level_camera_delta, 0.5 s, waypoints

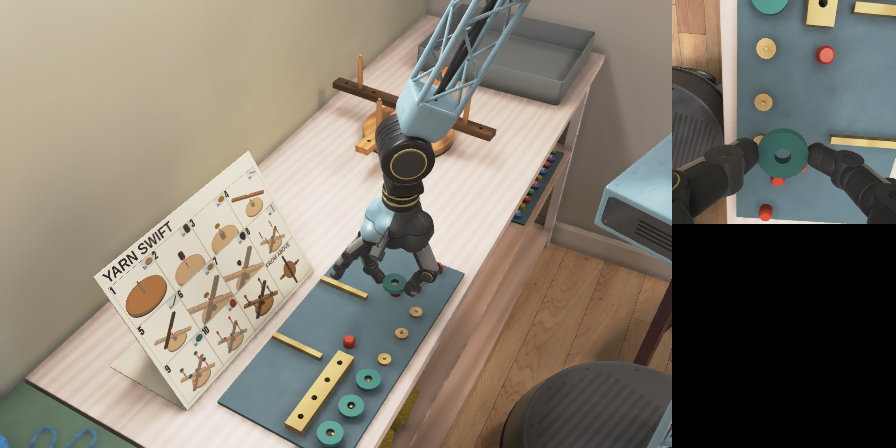R 97 879 869, 0 100 0, -88 0 48, 37, tips 0 -32 175, 30 98 175, 0 28 177, -30 96 176. Base. Camera 1006, 0 65 76, 100 1 0

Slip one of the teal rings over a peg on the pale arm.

R528477629500501500485t500512497i500500500m500483495r500499501 B500500500
